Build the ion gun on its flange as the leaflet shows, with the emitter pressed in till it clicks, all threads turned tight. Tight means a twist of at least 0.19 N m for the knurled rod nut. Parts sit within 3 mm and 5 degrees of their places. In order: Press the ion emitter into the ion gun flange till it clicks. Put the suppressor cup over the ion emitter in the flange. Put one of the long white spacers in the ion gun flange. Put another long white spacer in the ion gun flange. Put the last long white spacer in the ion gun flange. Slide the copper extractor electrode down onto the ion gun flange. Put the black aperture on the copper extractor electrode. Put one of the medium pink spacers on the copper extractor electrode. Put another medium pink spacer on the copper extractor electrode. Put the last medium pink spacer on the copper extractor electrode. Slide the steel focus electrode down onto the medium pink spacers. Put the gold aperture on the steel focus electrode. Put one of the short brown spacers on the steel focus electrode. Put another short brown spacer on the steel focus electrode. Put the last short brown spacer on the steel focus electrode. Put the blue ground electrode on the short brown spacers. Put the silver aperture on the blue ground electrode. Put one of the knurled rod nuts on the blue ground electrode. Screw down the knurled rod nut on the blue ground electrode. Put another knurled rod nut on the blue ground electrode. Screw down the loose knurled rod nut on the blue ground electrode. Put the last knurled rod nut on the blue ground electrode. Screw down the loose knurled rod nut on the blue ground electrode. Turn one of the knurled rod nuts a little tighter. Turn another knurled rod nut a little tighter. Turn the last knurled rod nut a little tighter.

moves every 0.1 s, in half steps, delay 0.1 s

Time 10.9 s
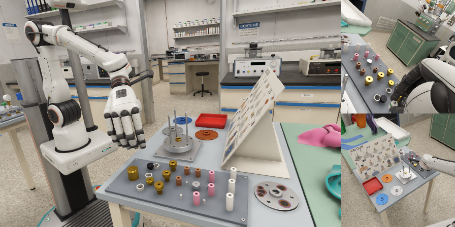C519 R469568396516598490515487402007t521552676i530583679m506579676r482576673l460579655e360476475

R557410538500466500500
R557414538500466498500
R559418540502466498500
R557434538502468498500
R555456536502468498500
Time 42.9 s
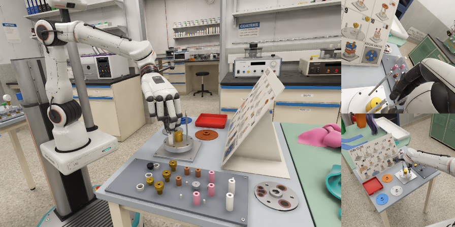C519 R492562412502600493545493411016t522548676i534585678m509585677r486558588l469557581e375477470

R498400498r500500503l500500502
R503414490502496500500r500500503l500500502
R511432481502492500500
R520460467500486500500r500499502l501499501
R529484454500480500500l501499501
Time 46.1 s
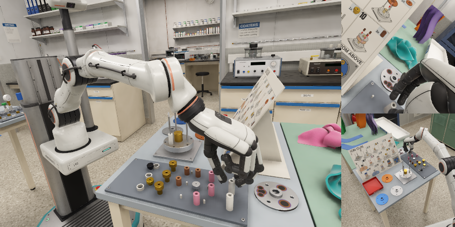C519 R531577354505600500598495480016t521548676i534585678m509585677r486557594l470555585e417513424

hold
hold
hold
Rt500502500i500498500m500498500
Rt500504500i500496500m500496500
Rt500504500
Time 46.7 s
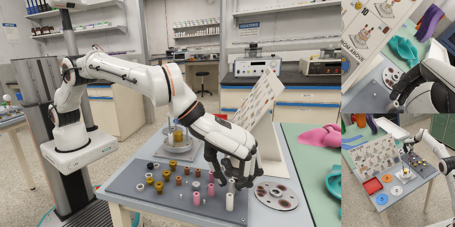C519 R531579354505600500598495480016t521548676i534584678m509585677r486557594l470555585e417513424

Rt500504500i499496500m500496500
Rt500504500i499496500m500496500
Rt500499500i500495500m500501500
Rt500504498i500499499m500500499r500500499l500500499
Rt501509497i499498498m499497498r500500496l501501497
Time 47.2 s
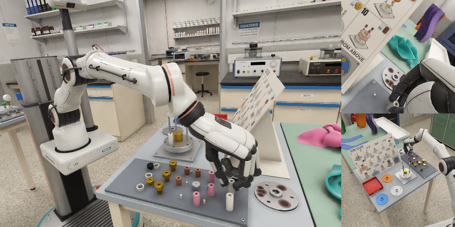C519 R531579354505600500598495480007t521551677i534579678m509580678r486557594l470555585e417513424

Rt501511497l501501496
Rt501507498r500500496l501501496
Ri499496499m500497499r500500496l501501496
Rr500501496
Rt500506498r500501496l500501497
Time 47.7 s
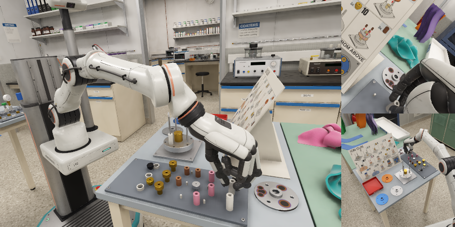C519 R531580354505600500598495480005t522554676i534580677m508581677r486557588l470557579e417513424

R498494500r500501496l500501497
R498482500t500507498m500496499r500501496l500501497
R496468502r500501496l500501497
R491452515498494500500i499496499l500501497
R484440533500484500500t500508498i499495499m500496498r499502498l500501498
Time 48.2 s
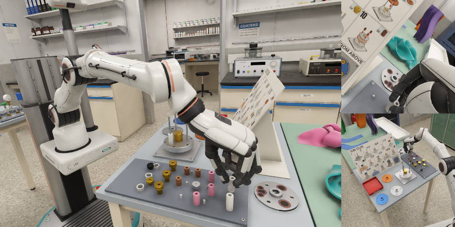C519 R531576354505600500598495480005t522554676i533580678m509580677r486559582l469558574e417512425

R476440556500474500500t500509497i499495498
R469446570500468500500t500510497m500495498r499502499
R466450581502464500500
R464452581502462502500
R464452581502462502500
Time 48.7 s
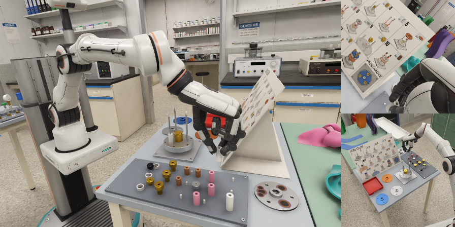C519 R524562369506600500600494504005t522554676i533579677m509580677r485561580l469559572e410501431

R464450581502462502500
R464450581504462502500
R466452583504462502500
R466452583504462504500
R466450581502462504500
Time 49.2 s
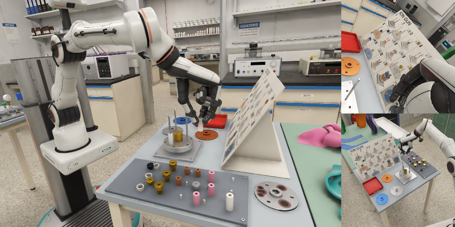C519 R515549392506600501592494539005t522554676i533579677m509580677r485561580l469559572e404493439

R465454579502464502500
R467462572504468504500
R476478556504474504500
R484492535502482502500t499509497
R491498517
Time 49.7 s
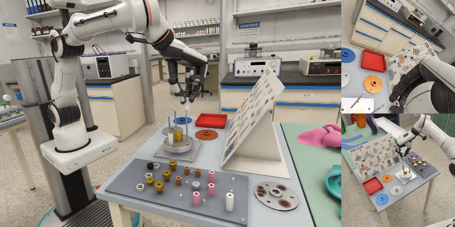C519 R507538411505600503576494565005t522554676i533579677m509580677r485561580l469559572e400489445

hold
hold
R498500500502500502500
hold
hold
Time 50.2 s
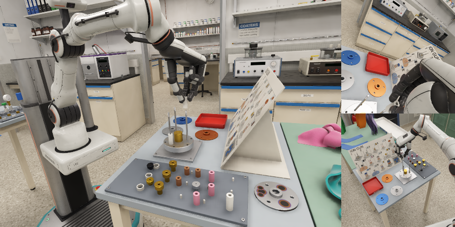C519 R507539413504600504574494567005t521554676i533579677m509580677r485561580l469559572e401489445

R496500502500500498500
R496504502498500496500
R496506502498500496500
R498508502498500498500
R498508502498500498500
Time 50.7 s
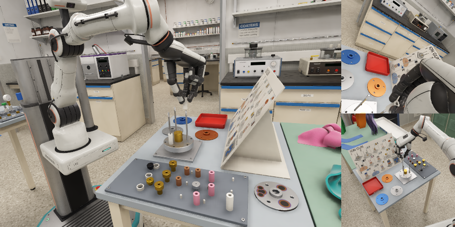C519 R507540414506600503574494567005t521554676i533579677m509580677r485561580l469559572e399488446

R498506500
R496504500
R496504500
hold
R498498500
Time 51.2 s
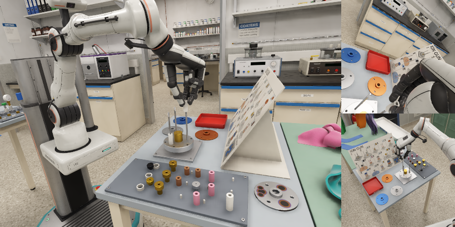C519 R507542414506600502574494567005t521554676i533579677m509580677r485561580l469559572e399487447

hold
hold
R498510500
R498524500t499509497m500494497
R498544500
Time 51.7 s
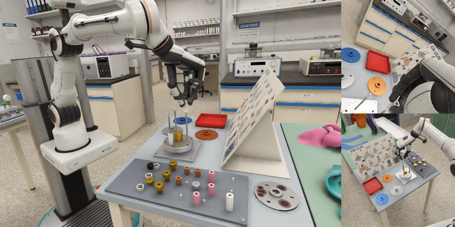C519 R507543414506600502574494567005t521554676i533579677m509580677r485561580l469559572e399487447

R496560500
R496572500t499507498i500497499m499496498
R496574500t499508497m499495497
R498570500t499509497i499496499
R498562500
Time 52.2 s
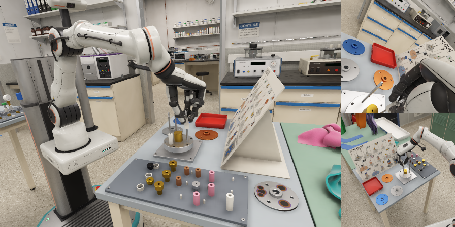C519 R507560414506600503574494567005t521554676i534579677m508580677r485561580l469559572e399488446

R496546500
R496526500
R498508500
R498502500t499505499i500498499m500496499
hold
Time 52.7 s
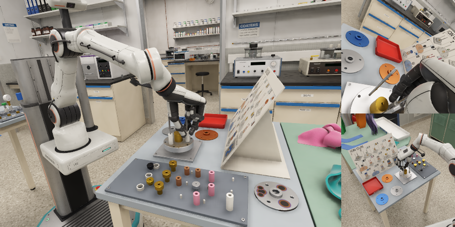C519 R507571414506600502574494567004t521554676i533579678m508580677r485561580l469559572e400489446

hold
Rt499504499m500497499
Rt500501499i500499500m500499499
R498500500t500499500i500501500m500501500
Rt500499500m500501500
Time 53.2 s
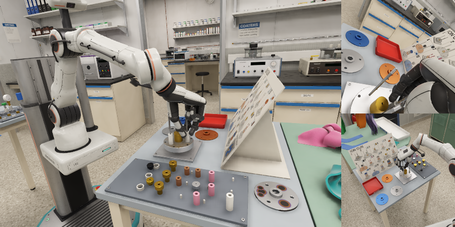C519 R507571414506600502574494567006t521553676i534579677m508580677r485561580l469559572e400488446

Rt500498500i500502500m500502500
Rt500497500i500503500m500503500
Ri500503500
Rr500499502l500499502
Ri500502500m500501500r500498506l500500504
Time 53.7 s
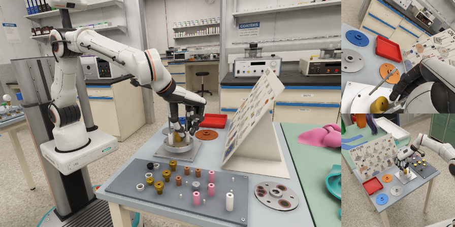C519 R507572413506600502574494567013t520549676i534583677m508584677r485561580l469559572e400489445

Rt501499500r500498505l501497507
Ri500502501m500501501r500498509l501499504
Rl501498506
Rr500499506l501498504
Rl501498504
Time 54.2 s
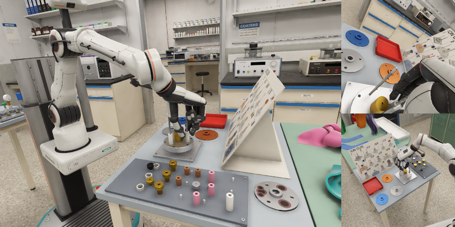C519 R507572413506600502574494567016t521548676i534585678m508585678r486557591l469556581e400489445

R498494500r500500502l501500502
R498482500l501500502
R498464500
R498434500l500500501
R498410500
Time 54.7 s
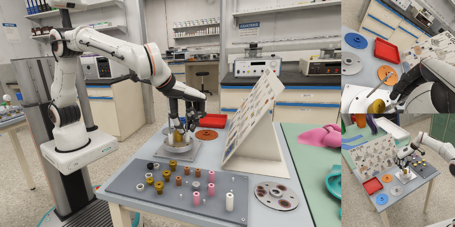C519 R507566414506600502574494567016t521548676i534585678m508585678r486557594l470555584e400488446

R498398500
R498398496
R503418484500506500500
R508444467500514500500
R512480449502522502500
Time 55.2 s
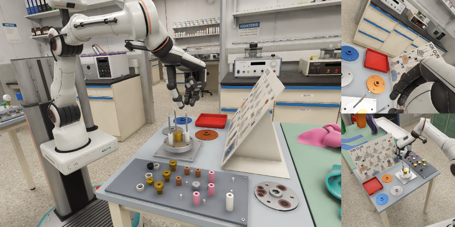C519 R507542411507600502576494565016t521548676i534585678m508585678r486557594l470555585e399487447

R515506435502530502500
R519530423500534500500
R520540416500536498500
R520546412500538498500
R522548410498540498500
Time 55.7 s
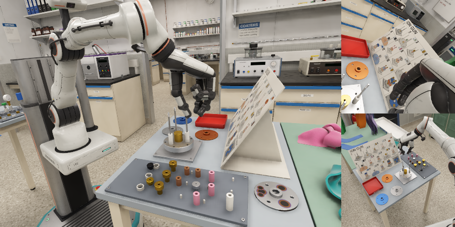C519 R513547392505600502592494540016t521548676i534585678m508585678r486557594l470555585e402492440

R522546410498540498500
R522546410498538498500
R522546412498538498500
R522546412498540498500
R522546412498538498500
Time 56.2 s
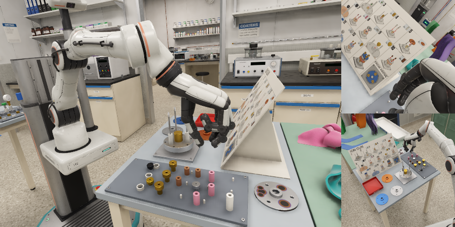C519 R519559367505600501600495504016t521548676i534585678m508585678r486557594l470555585e407499432

R522546412498538498500
R522546416496538498500
R521540424496534498500
R516528443496524498500
R509518463496516498500
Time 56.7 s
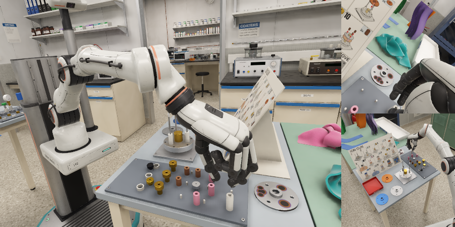C519 R525571345504600501596496471016t521548676i534585678m508585678r486557594l470555585e414512423

R503508484
R500504494
hold
hold
hold
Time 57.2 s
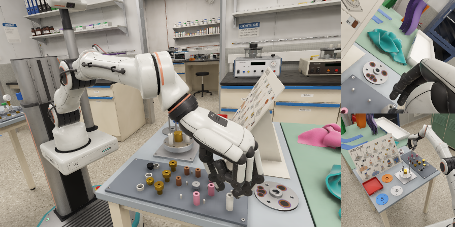C519 R526573342505600499594495467016t521548676i534585678m508585678r486557594l470555585e416515421

hold
R498510502
R498524502
R498530500
R498524500
R498512500
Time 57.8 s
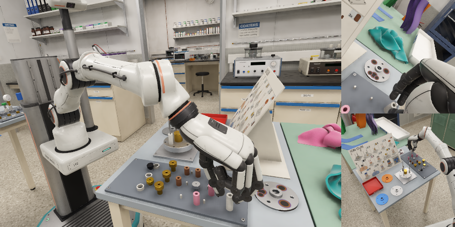C519 R526578342505600499594495467016t521548676i534585678m508585678r486557594l470555585e416515421

R498502500500502500500
hold
R498498502
Rt500501501i500496500m500497500
Rt500503501i500494500m500494500
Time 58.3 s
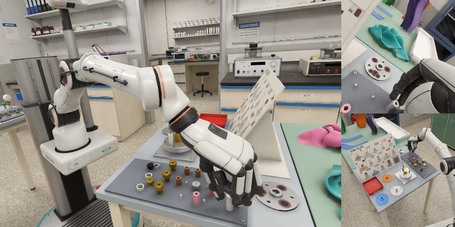C519 R526579342505600499594495466016t521548676i534585678m508585678r486557594l470555585e416515421

Rt500504500i500494499
Rt500506500i500494500m500494500
Rt500501500i500499500m500494500
Rt500505498i499498499m500498498l501500499
Rt501510496i498496498m500497497r500500496l501501497
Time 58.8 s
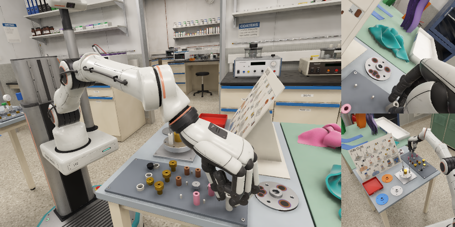C519 R526579342505600499594495466007t521550678i534579679m509578679r486557594l470555585e416515421

Rl501501496
Rr500500496l501501496
Ri499495498m500496498r500500496l501501496
Ri499494498r500500496
Rr500501496l500501497
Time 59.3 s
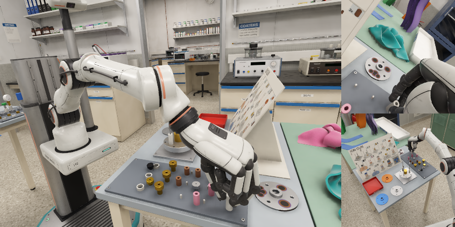C519 R526580342505600499594495466005t522552676i534580678m509578678r486557588l470557579e416515421

Rt500509498r500501496l500501497
R498496500r500501496l500501497
R498484500t500510497r500501496l500501497
R496470502500498498500t501510497l500501497
R493454513500496498500m500495498r499502498
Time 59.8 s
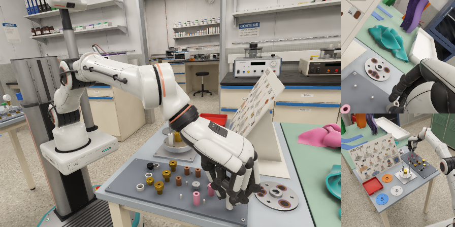C519 R526578342505600499594495466005t521553676i534579678m509579678r486559582l469559574e416515421

R488444527500492500500r499502498
R482448551500484500500t501511497i498494498
R473458574500476500500i498493498r500502499
R468462586502474502500
R466462591502472502500
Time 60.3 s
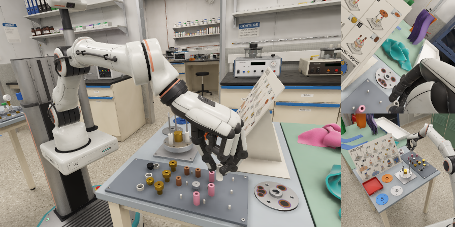C519 R522565354506600499598494480005t521553676i534579678m509579678r486561580l469559572e410505427

R466462591502470502500
R466462593502470502500
R466462593502470502500
R466462593504470502500
R466462593504470502500
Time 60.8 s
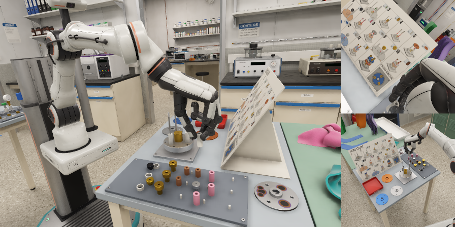C519 R513555379506600499600494507005t521553677i534579678m509578678r486561580l469559572e400491440

R466462593504470502500
R466462593504470502500
R466462593502470504500
R466462593502470504500
R466462591504470502500
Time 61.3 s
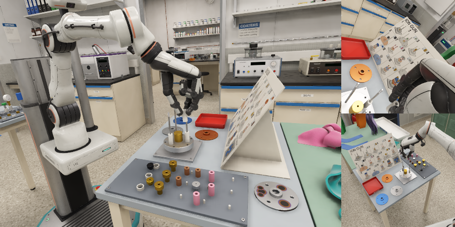C519 R504545404506600501594494534005t521553677i533579678m509578678r486561580l469559572e391483451

R468464584504472502500
R471470576502476502500
R480482558502482502500
R486492535504488504500
R493498517
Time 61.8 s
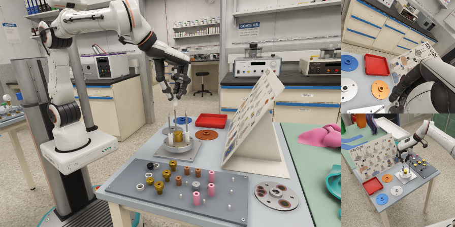C519 R497538424505600502584494554005t521553677i533579678m509578678r486561580l469559572e384479459

R498500504502498502500
hold
hold
R496498500
R496500500
R496504500502500500500
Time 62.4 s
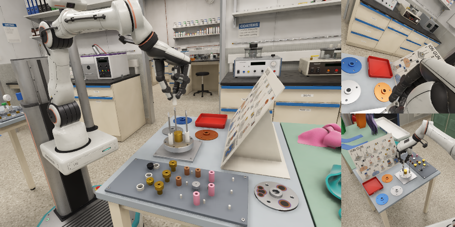C519 R497539425504600504583495555005t521553677i533579678m509578678r486561580l469559572e385480458

R498506502
R498506502502500502500
R496506502
R496508500
R498506500
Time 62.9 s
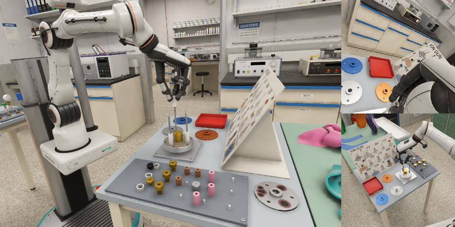C519 R497541426503600505583495555005t521553677i533579678m509578678r486561580l469559572e385480458

R498504500
R496502500
R496500500
hold
hold
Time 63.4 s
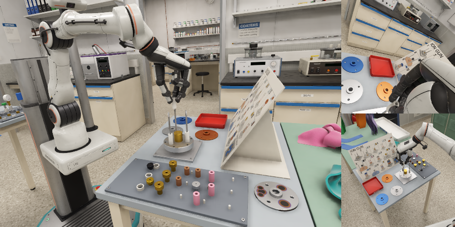C519 R497542426503600505583495555005t521553677i533579678m509578678r486561580l469559572e385480458

R496508502496500494500
R496522504487500491500
R494538506479500487500
R492552507475500482500
R492564507477500484500
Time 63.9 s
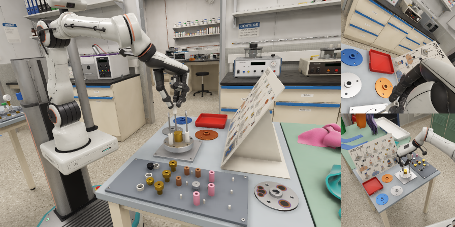C519 R497549426510599494583495556005t521553677i534579678m509579678r486561580l469559572e381478462

R494570504483500487500
R496576502
R496574502
R496558500
R496536500
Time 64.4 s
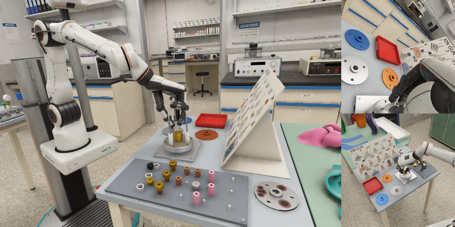C519 R497568426518597485583494556005t521552677i533579678m509579678r486561580l469559572e376477465

R498516500
hold
R498500500498500500500
hold
hold
